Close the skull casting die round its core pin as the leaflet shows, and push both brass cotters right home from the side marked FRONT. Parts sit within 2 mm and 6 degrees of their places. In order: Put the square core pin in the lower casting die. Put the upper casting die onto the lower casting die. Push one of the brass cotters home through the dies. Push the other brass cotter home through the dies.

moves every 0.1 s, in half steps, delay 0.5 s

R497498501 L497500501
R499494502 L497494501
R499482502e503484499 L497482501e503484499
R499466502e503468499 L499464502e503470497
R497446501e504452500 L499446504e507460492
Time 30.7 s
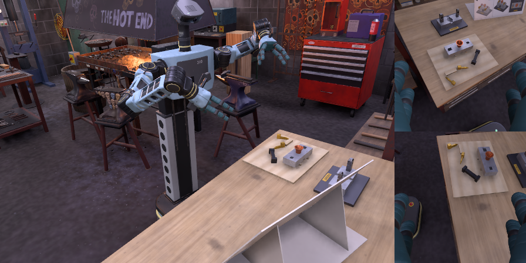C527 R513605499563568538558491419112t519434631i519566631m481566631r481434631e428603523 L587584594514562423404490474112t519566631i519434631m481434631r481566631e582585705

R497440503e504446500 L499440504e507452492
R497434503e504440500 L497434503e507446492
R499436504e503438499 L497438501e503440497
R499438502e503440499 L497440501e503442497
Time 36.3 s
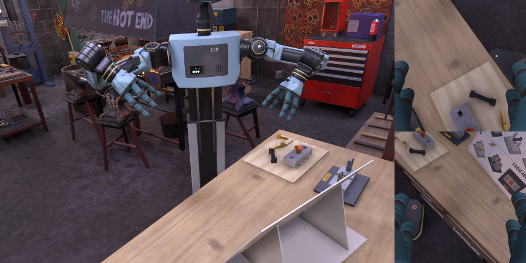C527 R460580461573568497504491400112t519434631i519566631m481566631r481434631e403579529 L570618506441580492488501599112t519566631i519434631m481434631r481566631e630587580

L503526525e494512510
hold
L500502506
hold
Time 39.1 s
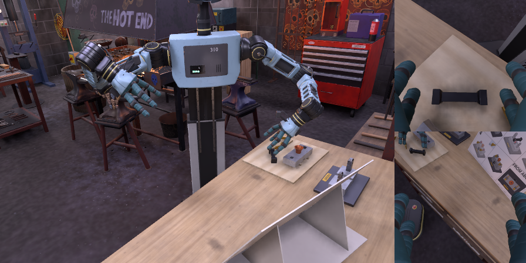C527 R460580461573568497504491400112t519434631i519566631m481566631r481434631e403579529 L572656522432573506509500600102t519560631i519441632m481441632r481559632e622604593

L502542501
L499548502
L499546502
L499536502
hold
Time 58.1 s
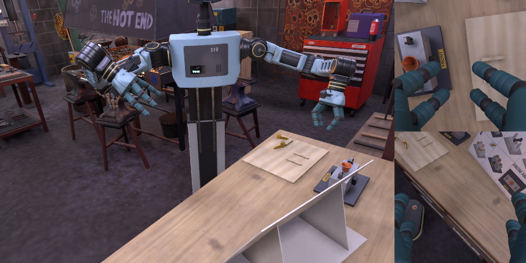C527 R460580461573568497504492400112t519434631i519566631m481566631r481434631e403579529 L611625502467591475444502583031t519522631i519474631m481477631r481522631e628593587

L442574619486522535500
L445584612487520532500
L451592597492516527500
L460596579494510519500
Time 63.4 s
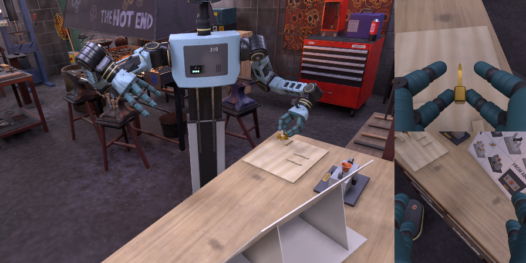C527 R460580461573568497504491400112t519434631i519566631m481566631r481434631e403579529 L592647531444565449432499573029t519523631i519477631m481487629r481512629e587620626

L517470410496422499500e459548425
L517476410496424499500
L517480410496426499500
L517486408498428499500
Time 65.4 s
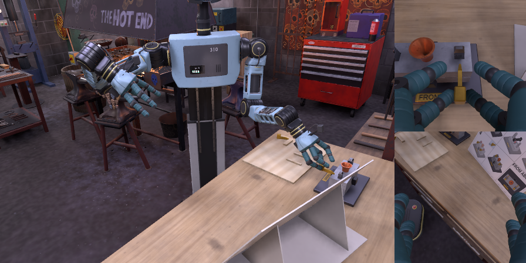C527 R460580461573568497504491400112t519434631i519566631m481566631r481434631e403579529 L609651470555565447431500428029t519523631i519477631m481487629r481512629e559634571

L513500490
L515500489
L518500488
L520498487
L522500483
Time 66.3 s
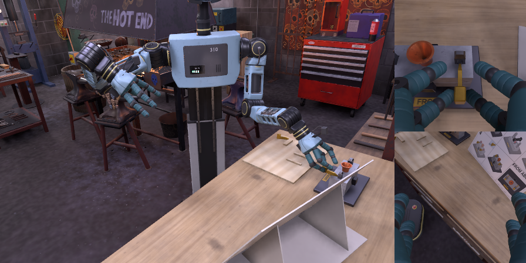C527 R460580461573568497504491400112t519434631i519566631m481566631r481434631e403579529 L612651468555566449433500426029t519523631i519477631m481487629r481512629e560633567

L524500484
L518498488
L512498492
L508500497
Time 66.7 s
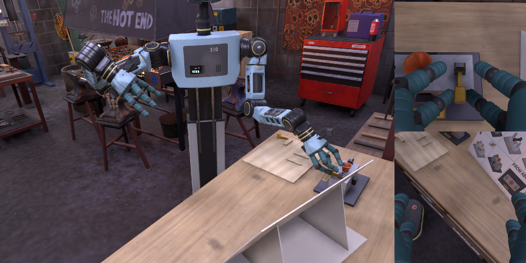C527 R460580461573568497504491400112t519434631i519566631m481566631r481434631e403579529 L616652464555566449433500426029t519523631i519477631m481487629r481512629e563632564

hold
hold
hold
hold
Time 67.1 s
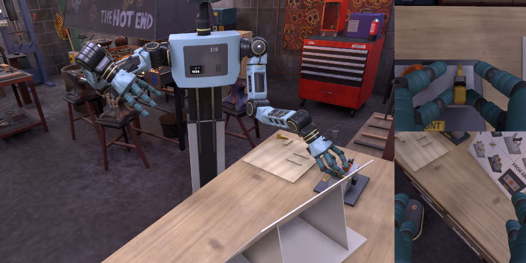C527 R460580461573568497504491400112t519434631i519566631m481566631r481434631e403579529 L619652461555566449433500426029t519523631i519477631m481487629r481512629e564631561

Lm500494499r500506499
Lm500495499r500505499
Lm500495499r500505499
Lm500493500r500507500
Lm500492502r500508502
Lm500494503
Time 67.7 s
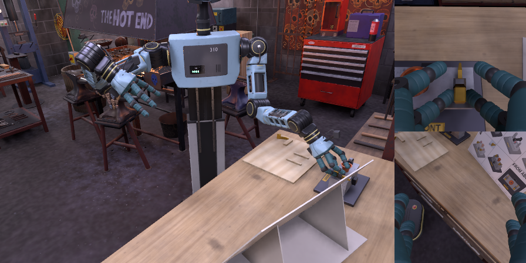C527 R460580461573568497504491400112t519434631i519566631m481566631r481434631e403579529 L619652461555566449432500426029t519523631i519477631m481487629r481513629e565631561

L499498502m500497502r500504502
Lm500499502
Lr500500501
hold
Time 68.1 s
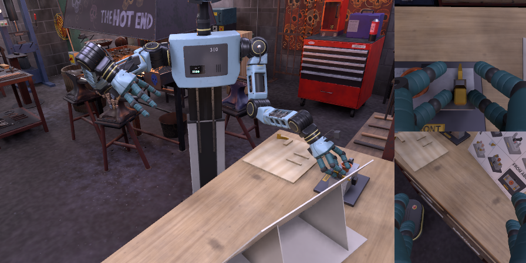C527 R460580461573568497504491400112t519434631i519566631m481566631r481434631e403579529 L619652461555566449433500426029t519523631i519477631m481479628r481521629e565631561

hold
L501484503
L501466503
L501448503e508494486
L501438503
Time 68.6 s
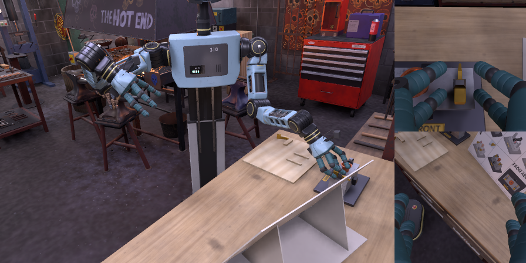C527 R460580461573568497504491400112t519434631i519566631m481566631r481434631e403579529 L619652461555566449432500426029t519523631i519477631m481476631r481524631e565631560

L501442503
L501454503
L500472500
hold
hold
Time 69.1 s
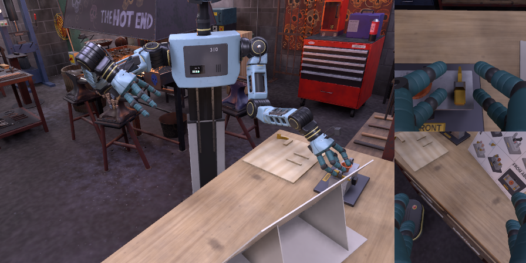C527 R460580461573568497504491400112t519434631i519566631m481566631r481434631e403579529 L619646461555566449432500426029t519523631i519477631m481476631r481524631e565630559

L501498503
hold
hold
hold
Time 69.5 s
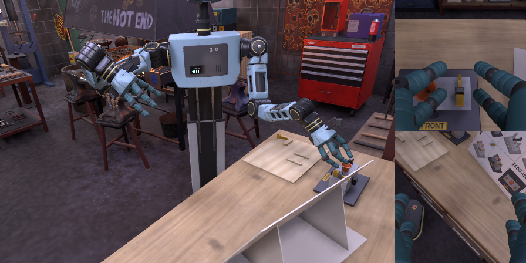C527 R460580461573568497504491400112t519434631i519566631m481566631r481434631e403579529 L619640461555566449432500426029t519523631i519477631m481476631r481524631e565629557

hold
B501495502
B503486506
B505475512
B506465516
B508456520
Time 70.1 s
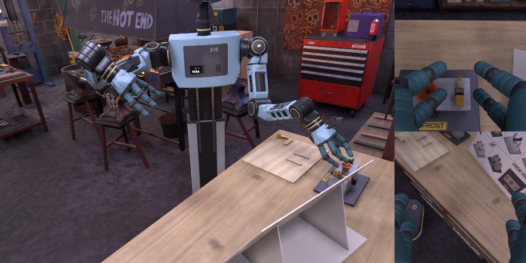C527 R460580461573568497504491400112t519434631i519566631m481566631r481434631e403579529 L619640461555566449432500426029t519523631i519477631m481476631r481524631e566629557

B510449523
B511444526
B512440528
B513438529
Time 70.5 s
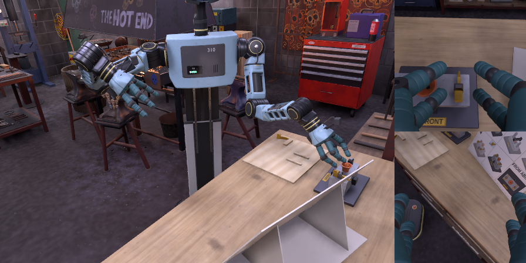C527 R455580457573568500507491401112t519434631i519566631m481566631r481434631e396579524 L614640462557566451435500424029t519523631i519477631m481476631r481524631e558629557

B513438529
B512439528
B511443526
B511448524
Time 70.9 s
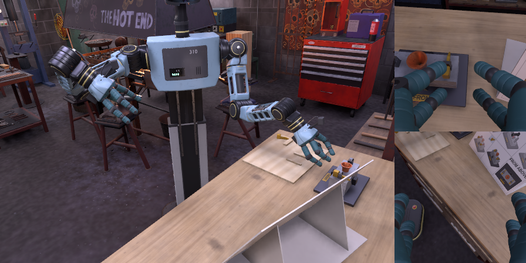C527 R444580449573568504514491401112t519434631i519566631m481566631r481434631e379579510 L602640464560566455440500420029t519523631i519477631m481476631r481524631e539629555

B509455521
B507463517
B505473512
B503483508
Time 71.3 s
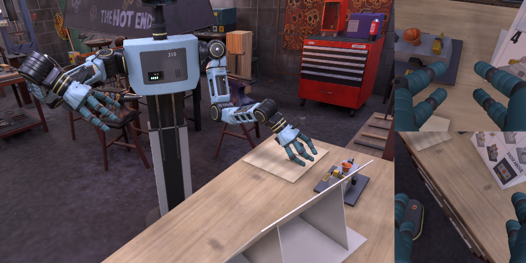C527 R431581437573568511522492403112t519434631i519566631m481566631r481434631e362579493 L587639466564566460447500415029t519523631i519477631m481476631r481524631e517629551

hold
hold
hold
hold
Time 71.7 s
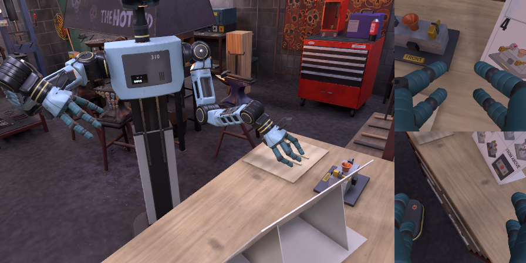C527 R423581428572568514527492404112t519434631i519566631m481566631r481434631e352579481 L578639466566566464452500412029t519523631i519477631m481476631r481524631e504629547

hold
hold
hold
hold
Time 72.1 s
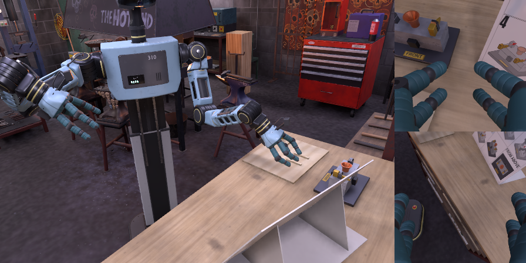C527 R424580429572568515528491404112t519434631i519566631m481566631r481434631e351579480 L578640466566566464452500412029t519523631i519477631m481476631r481524631e503629547

hold
L506500528m500501500r500499500
L508502555
L515504592500498500500
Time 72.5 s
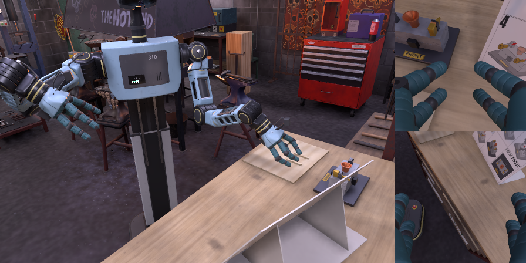C527 R423581428572568515527492404112t519434631i519566631m481566631r481434631e351579480 L578640466566566464452500412029t519523631i519477631m481476631r481524631e503629547

L521506620
L524508639500496500500e487528592
L525510648501496498500e486524600
L526512650501494498500e483518601
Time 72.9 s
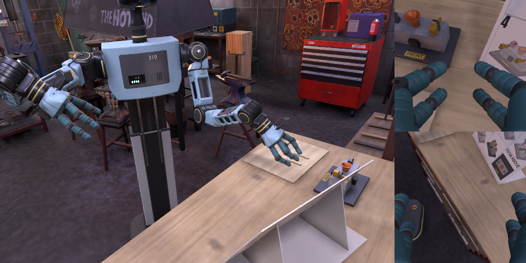C527 R423581428572568515527492404112t519434631i519566631m481566631r481434631e351579480 L578640469566566464452500412029t519523631i519477631m481476631r481523631e502630549

L526512650501494498500e480512600
L526512650501494498500e478506599
L526514650501494498500e476500598
L526514650501494498500e474494597
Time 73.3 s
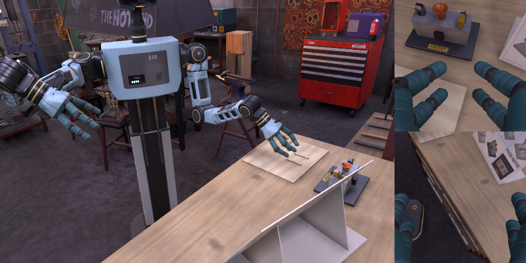C527 R423580429572568515528492404112t519434631i519566631m481566631r481434631e351579480 L582641489566566464453499412029t519523631i519477631m481477631r481523631e500635563

L526516650501494498500e473488595
L526516650500494500500e472482592
L526518650500494500500e473476590
L525520648499494497500e472472588
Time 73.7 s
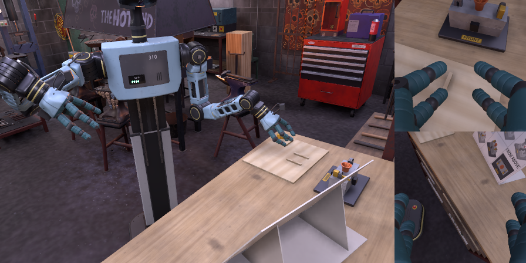C527 R423580429572568515528492404112t519434631i519566631m481566631r481434631e352579480 L586643512568565466455500410029t519523631i519477631m481477631r481523631e496636579

L526526646501494498500e471468583
L523532638e472466575
L521538627500496500500e477466564
L515542597e480474544
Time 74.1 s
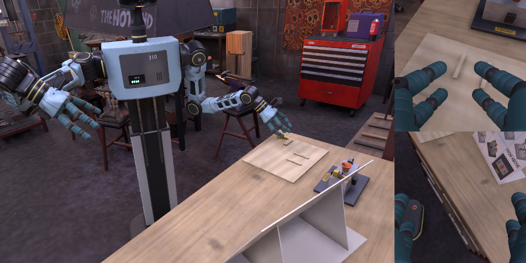C527 R423580429572568515528492404112t519434631i519566631m481566631r481434631e352579480 L591646539569565468458499409029t519523631i519477631m481477631r481523631e492634594

L509544564e485484526
L504534534501498498500e492494510
hold
hold
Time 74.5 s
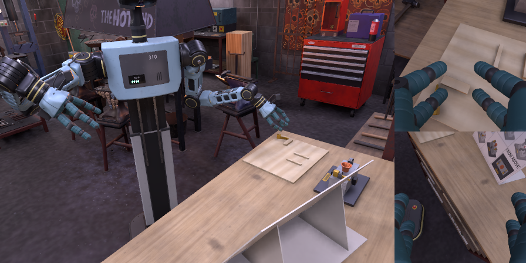C527 R423580429572568515528491404112t519434631i519566631m481566631r481434631e352579480 L595652560570565469460500408029t519523631i519477631m481477631r481523631e488628607

hold
hold
L496514499500498500500
L495528496
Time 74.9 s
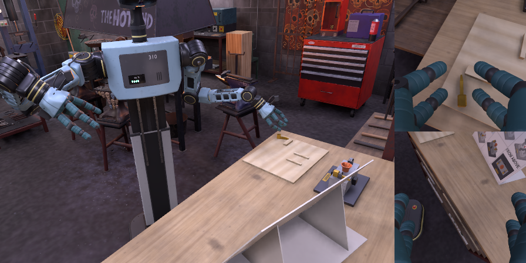C527 R424581429572568515527492404112t519434631i519566631m481566631r481434631e352579480 L596657566571564470461500408029t519523631i519477631m481477631r481523631e486626611

L493544495499496502500
L493550495
L496546499
L496538500
L499524504
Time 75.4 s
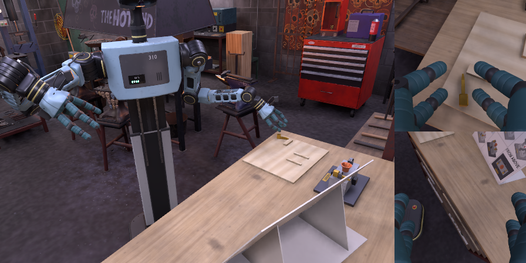C527 R424580429572568515527491404112t519434631i519566631m481566631r481434631e352579480 L595659565571564471462500408029t519523631i519477631m481477631r481523631e485627610

L499512502
hold
hold
hold
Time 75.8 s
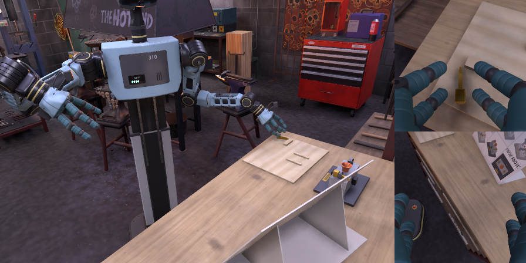C527 R424580429572568515527491404112t519434631i519566631m481566631r481434631e352579480 L595666565571565471463500407029t519523631i519477631m481477631r481523631e484628607

Lm500506501r500494501
Lm500513496r500487496
Lm500513496r500487496
Lm500513496r500487496
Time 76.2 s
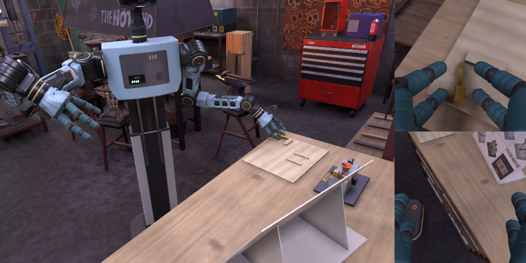C527 R424580429572568515527491404112t519434631i519566631m481566631r481434631e352579480 L595668565571565471463500407029t519523631i519477631m481477631r481523631e484628607

Lm500512495r500488495
Lm500512495r500488495
hold
hold
hold
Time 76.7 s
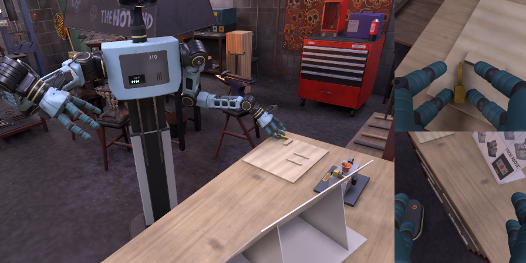C527 R424580429572568515527491404112t519434631i519566631m481566631r481434631e352579480 L595668565571565471463500407029t519523631i519477631m481486629r481513629e484628607

L503480493
L511462478
L525448448500502500500
L537448418500504500500e559524459
L548452396500508500500e579524452
L554456386500514500500
L556462380500518500500
